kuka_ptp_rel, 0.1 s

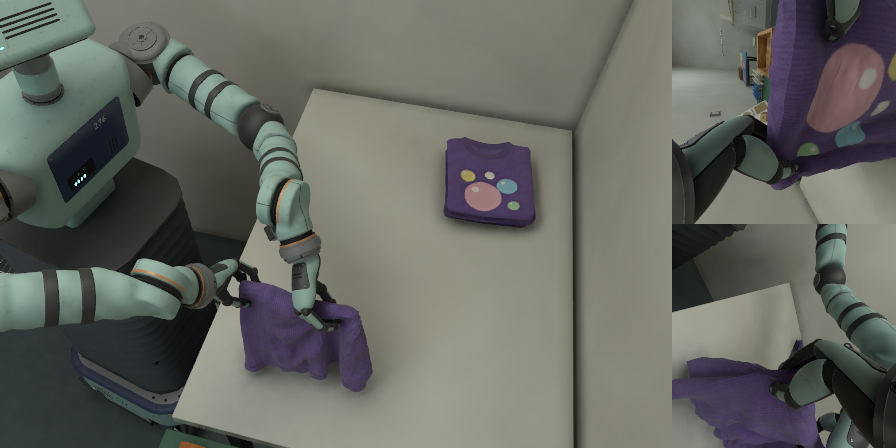R joints 125 71 -118 108 -37 30 82, 525 -124 202, 48 12 -87, -21 98 2, 5, tips 14 33 103, 18 49 104, 3 52 104. L joints 89 11 -40 58 68 -78 -15, 665 -94 208, 59 18 -79, -21 98 7, 4, tips 13 -31 104, 18 -48 106, 4 -48 105. Torso joints 223. Base. Camera 866 -495 1018, -27 55 -79, 90 44 0

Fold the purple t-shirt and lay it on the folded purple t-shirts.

R: PTP_REL {A1 0.65, A2 -1.59, A3 -1.03, A4 0.46, A5 -0.36, A6 -1.91, A7 1.85}
R: GRIP(0.1)
L: PTP_REL {A1 -1.56, A2 1.16, A3 0.09, A4 2.31, A5 -0.13, A6 -0.02, A7 0.38}
L: GRIP(0.0)
